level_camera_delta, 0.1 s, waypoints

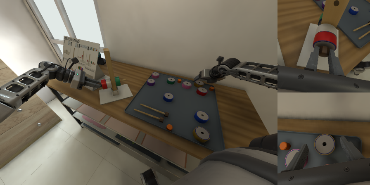R 430 354 524, 10 76 64, 99 0 -15, 76. L -232 318 422, 77 58 28, 35 -1 -94, 22. Base. Head -23 42. Camera 415, 0 67 74, 100 0 0

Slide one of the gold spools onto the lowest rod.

R500520505500499500500 L500500500500498500478 B500500500 E499500
